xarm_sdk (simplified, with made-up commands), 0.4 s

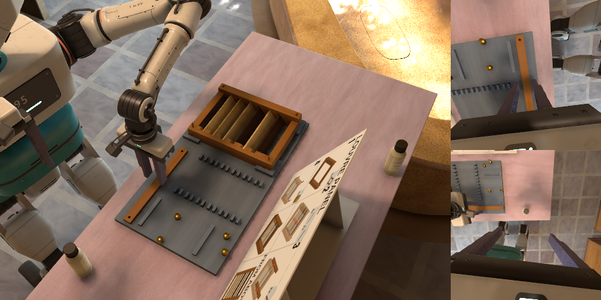R 349 -130 332, 0 0 -100, 0 -100 0, 128. L 369 151 57, 1 0 -100, -99 -16 -1, 35. Base. Camera 957 -227 1023, -41 45 -79, 77 64 -3
right.set_servo_cartesian([349.1, -129.7, 332.1, 180.0, 0.0, 0.0])
right.set_gripper_position(850)
left.set_servo_cartesian([368.7, 150.9, 56.9, -179.7, 0.1, -80.6])
left.set_gripper_position(231)
base.move(0.0, 0.0, 0.0)

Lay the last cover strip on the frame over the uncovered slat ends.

right.set_servo_cartesian([349.2, -129.7, 332.0, 180.0, 0.0, 0.0])
left.set_servo_cartesian([367.7, 150.8, 30.6, -179.7, 0.1, -80.6])
base.move(-0.1, 0.0, 0.0)
